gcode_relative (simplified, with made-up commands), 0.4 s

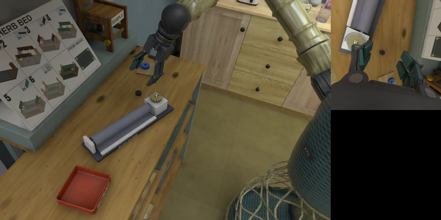R 755 -247 134, 40 2 -92, 75 -58 31, 74. Camera 710 479 686, -4 -70 -71, -100 -1 8

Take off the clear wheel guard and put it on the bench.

G91 G1 X-17.8 Y22.4 Z1.0 A11.5 B-7.5 C-18.6 S73.6
